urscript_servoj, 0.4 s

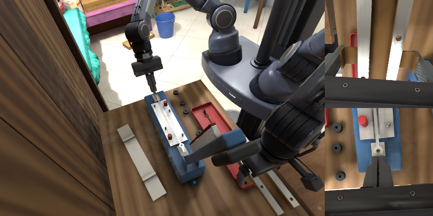R joints 25 40 44 103 -34 48 -49, 470 -93 115, 5 39 -92, 99 -13 0, 1. L joints 26 14 5 110 -25 52 -104, 377 373 124, 0 0 -100, 99 -13 0, 103. Torso joints 514. Base. Camera 658 457 666, -24 -60 -76, -88 47 -10
servoj([0.4393, 0.6967, 0.7672, 1.7971, -0.5879, 0.8324, -0.8587]) # right
rq_move(253) # right
servoj([0.4473, 0.2374, 0.0804, 1.9197, -0.4435, 0.9022, -1.8096]) # left
rq_move(16) # left
set_torso([0.514])
set_base([0.000, 0.000, 0.0000])

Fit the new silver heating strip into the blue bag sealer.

servoj([0.4390, 0.7121, 0.7524, 1.8057, -0.6022, 0.8083, -0.8574]) # right
rq_move(249) # right
servoj([0.4470, 0.2364, 0.0807, 1.9194, -0.4431, 0.9035, -1.8098]) # left
rq_move(39) # left
set_base([0.000, 0.000, 0.0001])
